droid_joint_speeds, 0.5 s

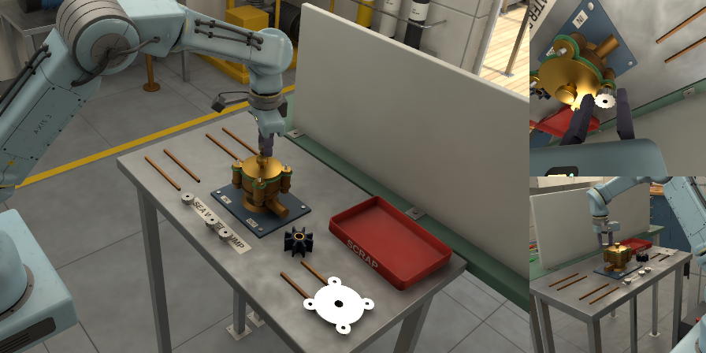R joints 23 37 21 81 -35 76 2, 624 -110 118, 1 0 -100, 41 91 0, 34. Torso joints 478. Base. Camera 31 -811 717, 52 61 -60, 78 -63 4

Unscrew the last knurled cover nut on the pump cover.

[-0.26, 0.02, -0.50, -0.11, 0.30, 0.03, 1.85, 0.53, 0.000, 0.000, 0.000, 0.000]
